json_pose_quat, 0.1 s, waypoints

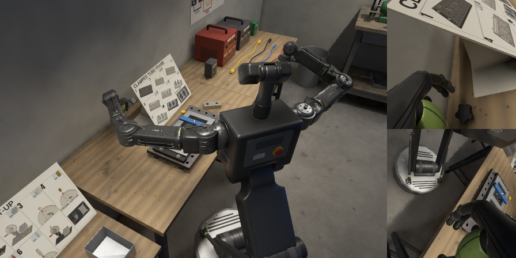R 373 -298 1075, 43 -12 -89, -58 73 -37, 50, tips 15 14 124, 24 79 126, 7 79 126, -10 40 66, -21 39 59. L 599 480 926, 8 3 -100, -92 39 -7, 68, tips 15 -5 124, 24 -88 125, 6 -88 126, -10 -40 66, -21 -39 59. Base. Camera -706 538 1892, 71 -26 -65, -33 -94 1
{"right": {"position": [0.373, -0.298, 1.075], "rotation": [0.187, -0.344, 0.911, -0.134], "gripper": 0.050, "thumb": [0.015, 0.014, 0.124], "index": [0.024, 0.079, 0.126], "middle": [0.007, 0.079, 0.126], "ring": [-0.010, 0.040, 0.066], "little": [-0.021, 0.039, 0.059]}, "left": {"position": [0.599, 0.480, 0.926], "rotation": [0.043, -0.554, 0.832, -0.012], "gripper": 0.068, "thumb": [0.015, -0.005, 0.124], "index": [0.024, -0.088, 0.125], "middle": [0.006, -0.088, 0.126], "ring": [-0.010, -0.040, 0.066], "little": [-0.021, -0.039, 0.059]}, "base": [0.000, 0.000, 0.000]}

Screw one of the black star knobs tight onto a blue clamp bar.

{"right": {"position": [0.372, -0.298, 1.075], "rotation": [0.187, -0.344, 0.911, -0.133], "gripper": 0.051, "index": [0.024, 0.080, 0.126], "middle": [0.006, 0.081, 0.125]}, "left": {"position": [0.629, 0.490, 0.891], "rotation": [0.001, -0.572, 0.820, 0.003], "gripper": 0.067, "ring": [-0.010, -0.040, 0.064]}, "base": [0.000, 0.001, -0.001]}
